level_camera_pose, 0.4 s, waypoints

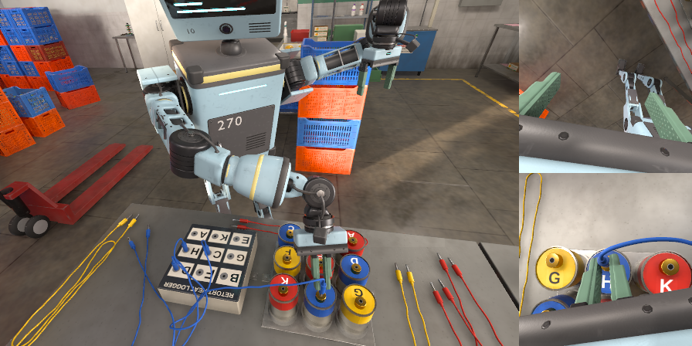R 118 542 322, 3 83 -56, -100 -1 -6, 12. L 363 271 834, 0 100 -1, -89 0 -45, 110. Base. Camera 710, -3 58 81, 100 4 0
R529635331503583444400499494012 L591568458500600499411500455110 B500500500

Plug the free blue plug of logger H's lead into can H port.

R530638330502583445400499494000
